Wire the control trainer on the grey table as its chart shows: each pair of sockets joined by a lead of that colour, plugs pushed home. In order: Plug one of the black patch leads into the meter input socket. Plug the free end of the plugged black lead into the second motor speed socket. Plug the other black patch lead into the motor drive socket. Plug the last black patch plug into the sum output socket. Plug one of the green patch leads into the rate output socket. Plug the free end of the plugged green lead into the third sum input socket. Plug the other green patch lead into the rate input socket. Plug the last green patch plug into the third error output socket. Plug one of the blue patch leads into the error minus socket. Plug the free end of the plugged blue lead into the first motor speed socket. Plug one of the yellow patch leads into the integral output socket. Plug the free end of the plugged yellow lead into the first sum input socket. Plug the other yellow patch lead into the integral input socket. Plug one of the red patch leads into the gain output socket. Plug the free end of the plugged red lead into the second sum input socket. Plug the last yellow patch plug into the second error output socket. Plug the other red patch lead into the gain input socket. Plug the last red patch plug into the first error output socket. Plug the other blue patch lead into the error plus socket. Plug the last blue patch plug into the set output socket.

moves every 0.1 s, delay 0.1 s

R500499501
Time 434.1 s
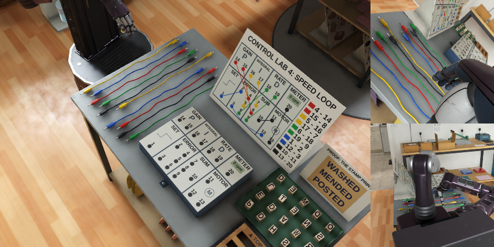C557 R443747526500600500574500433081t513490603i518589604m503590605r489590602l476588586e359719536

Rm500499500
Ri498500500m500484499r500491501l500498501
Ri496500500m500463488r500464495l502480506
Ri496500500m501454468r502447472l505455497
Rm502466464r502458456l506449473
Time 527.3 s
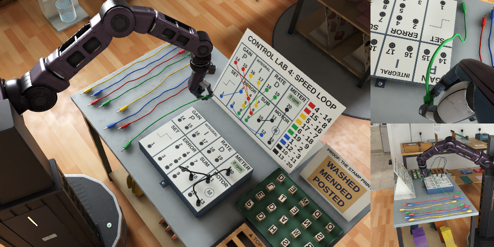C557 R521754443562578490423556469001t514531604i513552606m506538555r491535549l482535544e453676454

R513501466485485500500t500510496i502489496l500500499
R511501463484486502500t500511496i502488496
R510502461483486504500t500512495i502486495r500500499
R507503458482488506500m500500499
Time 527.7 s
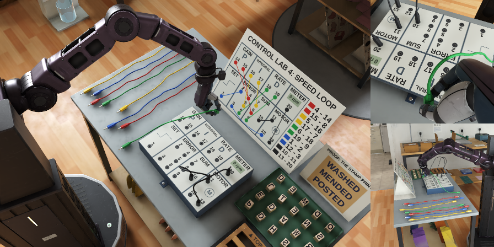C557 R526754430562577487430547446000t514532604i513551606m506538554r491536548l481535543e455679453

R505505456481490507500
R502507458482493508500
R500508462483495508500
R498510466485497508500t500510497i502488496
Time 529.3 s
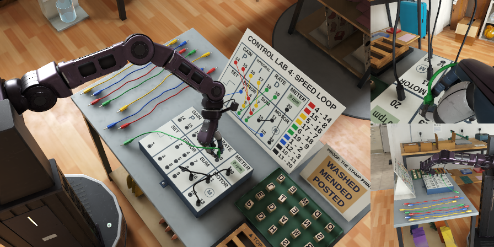C557 R526765398544580460432500426001t514531604i513551606m506538555r491536548l482535544e464700450

hold
hold
hold
R498500500500500501500
R497501499500500502500
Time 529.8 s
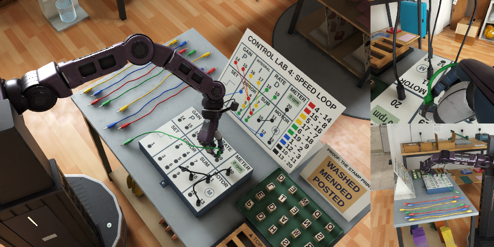C557 R526765398544580460432501426001t514531604i513551606m506538555r491536548l482535544e464700450

R496502499500500502500
R497503499
R498504500500500501500
R498504500
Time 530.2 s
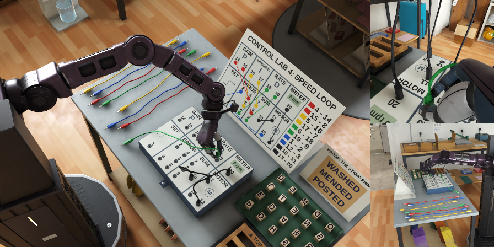C557 R525766398542582460432499426001t514531604i513551606m506538555r491536548l482535544e465701449

R498504500
R498503500
hold
R499501501
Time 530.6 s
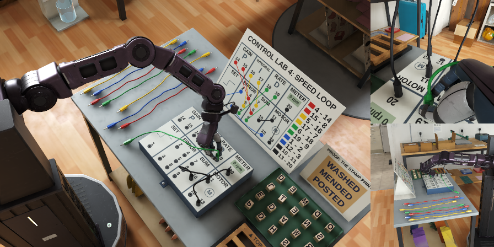C557 R525768397542582460432499426001t514531604i513551606m506538555r491536548l482535544e465702449

Rt499507498i501491497r500500501
Rt499508498i501490497r500499500
Rt500510497i502489496m500500499r500500499l500500499
Rt500511496i502488496
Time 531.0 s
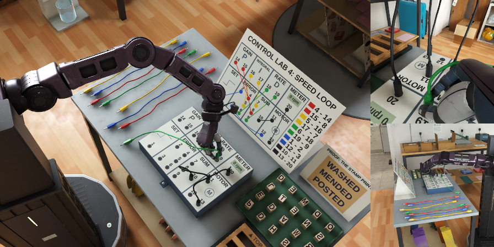C557 R525768398542582460432499426001t514531604i513551605m506538555r491536549l482535544e465703449

Rt500514495i503485495
R499500500502500501500t502525488i505474488
R499501500503500503500t504536477i508463476
R499502500504500505500t504536478
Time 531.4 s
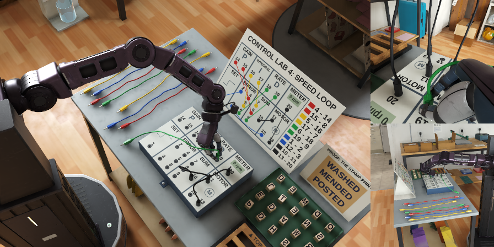C557 R525768398541582461432499426000t514532604i514551606m506538554r491536548l482535543e465703449

R500503500505500505500t502529484i506470483m500500499r500501499
R500506501504500504500t503531482i507466480
R501508503t504535478i508464476
R501510504501500501500t504536476i508462474
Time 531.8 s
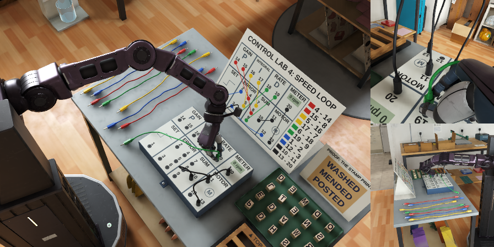C557 R526769397536587466432499426000t515533604i513551605m506538553r492536547l482535543e466705447

R501511504
R500513504t504535477
R500514503i508460474
R501512502
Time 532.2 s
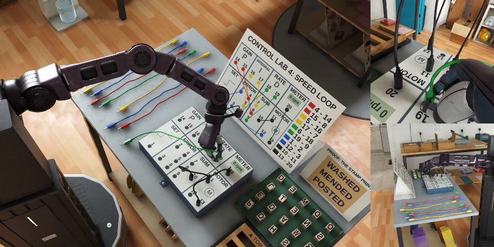C557 R526771398535587466432498426000t515536602i514553606m506538553r492537547l482535543e466708447

R500509502
hold
hold
R498506499t502529481i508460476
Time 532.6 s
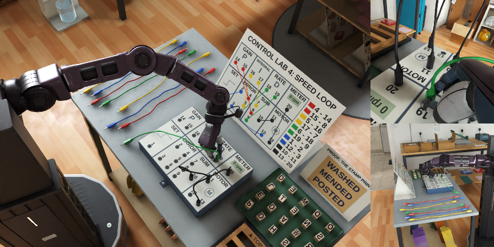C557 R526772398535587465433498426000t516538602i513555606m506538553r492537547l482535543e467709446

R497504497t500515492i505470487m500499503r500500501l500500501
R496502496t497495500i501491497m499500506r500499504l501499505
R495500495t497486502i500503500m499499508r500496506l501498506
Rt497486502i500505500r500498506
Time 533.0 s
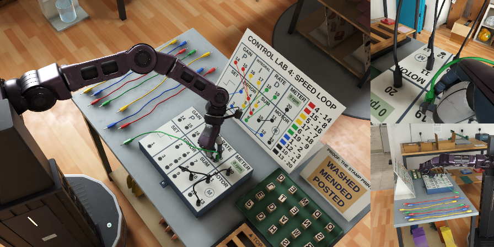C557 R526772397535587466432499426000t515531603i513552605m505537557r492536550l482534546e466708447

Rt498489501i499507500m500499503l500499503
Rt499496500i499502500m500500502r500500502
hold
Rt500502500r500500501
R497494501501498500500
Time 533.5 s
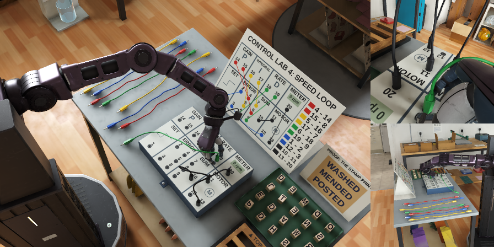C557 R525772397535588467432499426014t512520604i512558605m505536562r492533555l482532550e466707447

R494485503502495500500
R488474507504489502500i500499500
R481465510507481506500
R472464513508474513500
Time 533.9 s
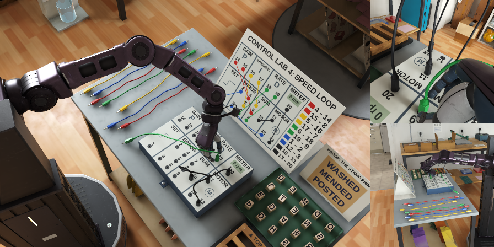C557 R523767398536589472438500421013t512522604i512558605m505536562r492534555l482532550e464698449

R463470515506469519500
R456480516503469524500
R451489517501470527500
R447496518500472529500
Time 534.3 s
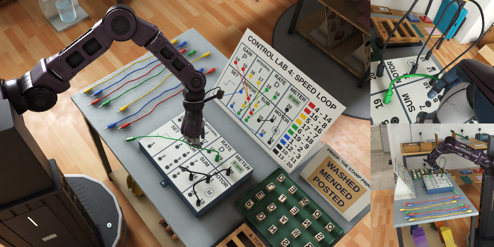C557 R509755405521598493475498403012t512522604i513557605m505536562r492534555l482532550e454673451

R444500519499472530500
R441502520498473530500
R440505521498473530500
R439510522498474531500e487493507
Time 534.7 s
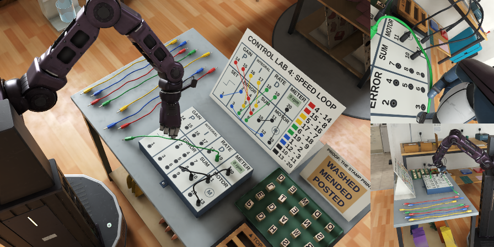C557 R486755413482598493518496402012t512522604i513557605m505536562r492534555l482532550e444662451

R440517523496475532500
R447526521493480529500
R458535518489486525500
R471536512487492518500
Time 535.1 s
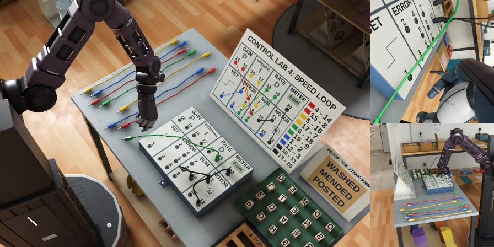C557 R461761422448582475551507414012t512522604i513557605m505536562r492534555l482532550e441662456

R483529507489497511500
R491518503493500505500
R496508500
hold
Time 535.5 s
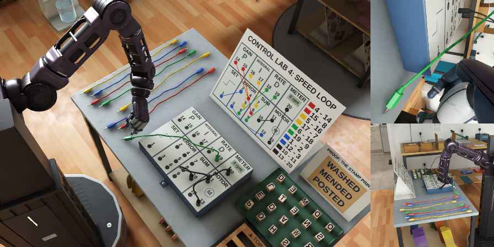C557 R452773426436565460556504417012t512522604i513557605m505536562r492534555l482532550e448677463

hold
hold
R499501499502502498500
R499502498504505496500
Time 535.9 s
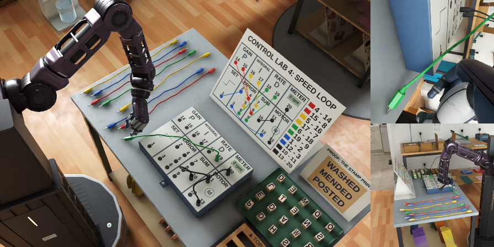C557 R452773425436566460556504417012t512522604i513557605m505536562r492534555l482532550e448677463

R498504497506510493500
R497506496506515491500
R497507495505521489500
R497507495504524487500
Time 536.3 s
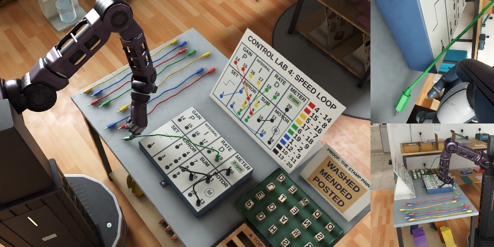C557 R452776424439576479537505407012t512522604i513557605m505536562r492534555l482532550e450675459

R496507496504525486500
R496508496505525486500
R497509496505521488500
R497511497504516491500
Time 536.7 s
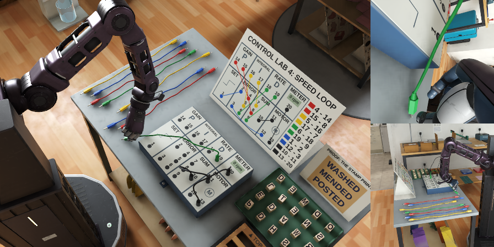C557 R451779424450587502508507401012t512522604i513557605m505536562r492534555l482532550e451675456

R498512499503510494500
R499511500501505497500
R499508500500502499500
R499505500
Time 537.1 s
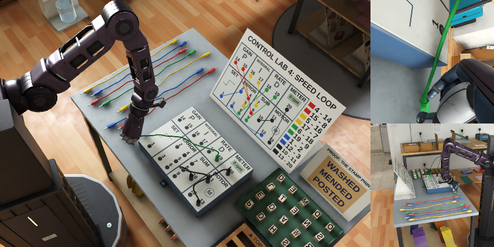C557 R451784424457590510496509401012t512522604i513557605m505536562r492534555l482532550e454677454

R499503500
hold
hold
hold
R499498501
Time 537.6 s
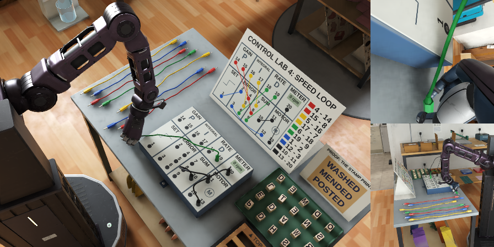C557 R451785424457590510496509401012t512522604i513557605m505536562r492534555l482532550e455678454

R499498502t500504500i500495500
R499498501
Rt500504500i500495500
Rt500504500i501494500
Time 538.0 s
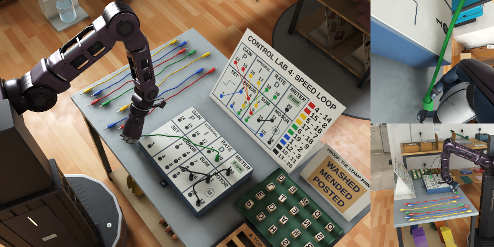C557 R451785424457590510496509401007t513525604i513553605m505536563r492534555l482532550e454678454

Rt500504500i501495500
Rt500504500i501494500
Rt500502499i500496499
Rt501507498i501492497m500500498r500500499l500501499
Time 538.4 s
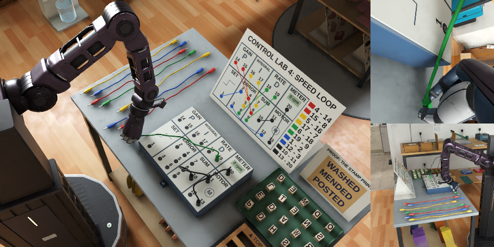C557 R451785424457590510496509401003t513527605i513549606m505536563r492534555l482532550e454678454

Rt501513496i502488495m500500497r500500497l501500498
Rt501514495i502488495l501500498
Rt501515495i502487495m500500497r500500498l501500498
Rt502514495r500500498l500500498
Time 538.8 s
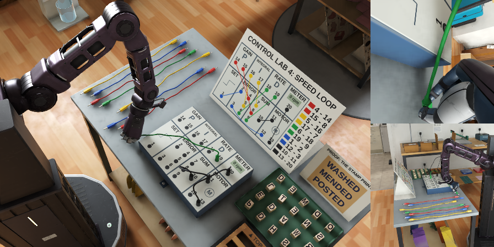C557 R451785424457590510496509401001t512528604i513548605m505536560r492534553l483533548e454678454

Rm500500497r500500498l500500498
Rr500500498l500500498
hold
Rm500500497r500500498l500501498
R499497500500500499500
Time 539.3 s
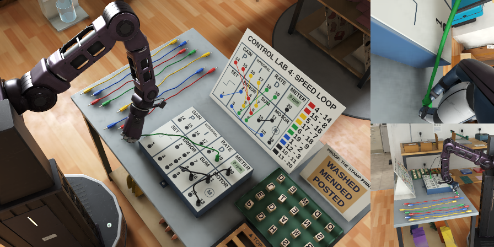C557 R451785424457590510496509401001t513529604i513548605m505537557r492533550l482533546e454678454

R500493500500501498500
R501487498499502496500m500501498r500501499l500501499
R502481496497504494500
R504476493496506491500e483481506
